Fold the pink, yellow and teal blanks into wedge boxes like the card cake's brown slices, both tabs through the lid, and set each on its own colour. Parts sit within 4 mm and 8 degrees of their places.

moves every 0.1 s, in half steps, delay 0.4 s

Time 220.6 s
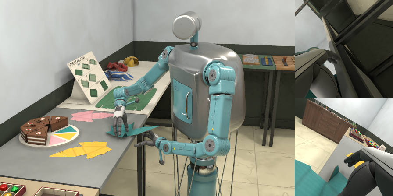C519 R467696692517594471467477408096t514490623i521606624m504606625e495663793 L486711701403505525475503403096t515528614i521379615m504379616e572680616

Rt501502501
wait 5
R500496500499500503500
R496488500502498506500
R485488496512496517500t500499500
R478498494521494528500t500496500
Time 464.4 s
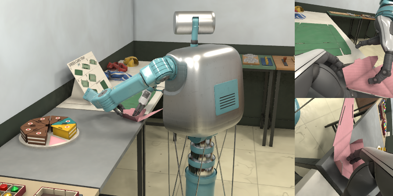C519 R486697770461587532467519408096t515479618i519615618m504616620e568634816 L462696761571567478476493403041t515482625i521426626m504427625e450651685

Li500504500m500503500
L500500500
L502500499
Lt501497500i500502500m500502500
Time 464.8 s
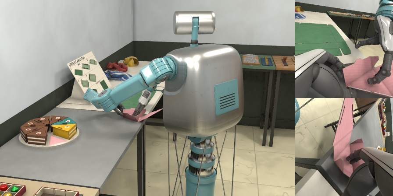C519 R486697770461587532467519407096t515479618i520615619m504616620e568634816 L462696761571567478476493403037t515480624i521428625m504429625e450651685

Ri504498500 Li500502500
L502500499i500502500
L506500498t500498500i500503500m500502500
R503506501 L509500496
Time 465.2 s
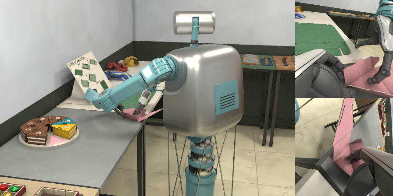C519 R486697770461587532467519408096t515479618i521615619m504616620e568634816 L463696761571567478476493403032t515478624i521431625m504432625e450651685

L513502494t500498500
L517502495i500502499m500501500
L519500494t501498500m500501500e496498486
Ri503498502 L517498495
